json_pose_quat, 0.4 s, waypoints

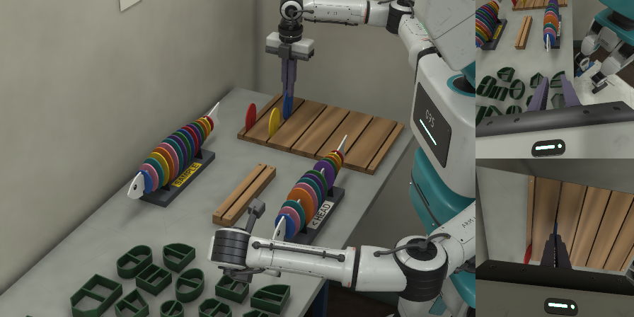R 322 -629 963, 0 0 -100, -83 56 0, 3. L 522 171 1013, -29 -64 -71, -91 42 0, 30. Base. Camera 707 1312 2007, -10 -83 -54, -99 12 0
{"right": {"position": [0.322, -0.629, 0.963], "rotation": [0.001, 0.468, -0.884, -0.001], "gripper": 0.003}, "left": {"position": [0.522, 0.171, 1.013], "rotation": [0.321, 0.500, -0.777, 0.207], "gripper": 0.030}, "base": [0.000, 0.000, 0.000]}

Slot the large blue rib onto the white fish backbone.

{"right": {"position": [0.323, -0.560, 1.021], "rotation": [0.000, 0.571, -0.821, -0.003], "gripper": 0.000}, "left": {"position": [0.521, 0.172, 1.013], "rotation": [0.320, 0.505, -0.774, 0.209]}, "base": [0.000, -0.001, 0.000]}
